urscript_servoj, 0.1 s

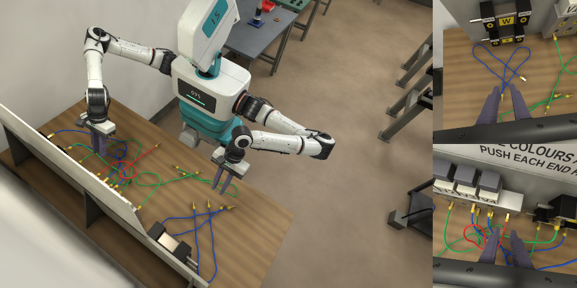R joints 126 38 -118 98 -78 70 49, 550 -193 220, 33 3 -94, 9 -100 0, 26. L joints 139 74 -114 130 -82 87 54, 400 302 239, 36 0 -93, 0 -100 0, 26. Torso joints 326. Base. Camera 767 444 1095, -51 -26 -82, -56 83 9
servoj([2.1966, 0.6707, -2.0627, 1.7047, -1.3607, 1.2196, 0.8579]) # right
rq_move(204) # right
servoj([2.4179, 1.2867, -1.9902, 2.2646, -1.4398, 1.5220, 0.9424]) # left
rq_move(204) # left
set_torso([0.326])
set_base([0.000, 0.000, 0.0000])

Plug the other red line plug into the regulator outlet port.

servoj([2.2028, 0.7484, -2.0113, 1.7703, -1.3263, 1.2279, 0.6321]) # right
servoj([2.4178, 1.2857, -1.9904, 2.2647, -1.4401, 1.5218, 0.9433]) # left
set_base([0.000, 0.000, 0.0002])
